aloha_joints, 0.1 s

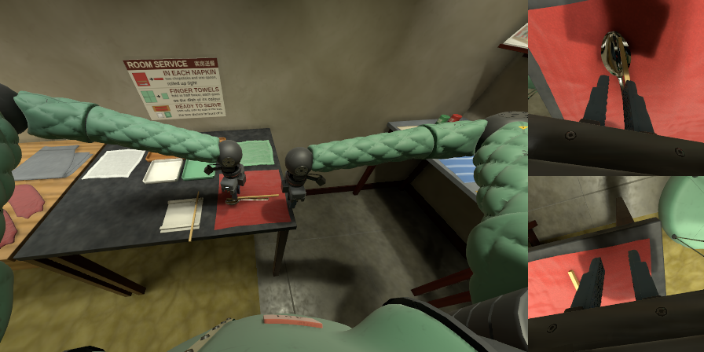R joints 86 52 -105 134 75 -78 -6, 526 -159 871, 0 0 -100, -100 1 0, 30. L joints 98 33 -117 122 83 -67 -24, 593 54 867, 0 -1 -100, 92 -39 1, 18. Torso joints 673. Base. Head -7 46. Camera 138 -1 1434, 69 -9 -72, -12 -99 1
[1.716, 0.571, -2.042, 2.131, 1.454, -1.174, -0.411, 0.16, 1.504, 0.907, -1.839, 2.334, 1.310, -1.361, -0.105, 0.27, 0.673, 0.000, 0.000, 0.000, -0.122, 0.800]

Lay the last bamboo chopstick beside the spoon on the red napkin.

[1.728, 0.611, -2.058, 2.158, 1.447, -1.176, -0.581, 0.19, 1.504, 0.908, -1.839, 2.334, 1.310, -1.361, -0.106, 0.27, 0.673, 0.000, 0.000, 0.000, -0.123, 0.800]
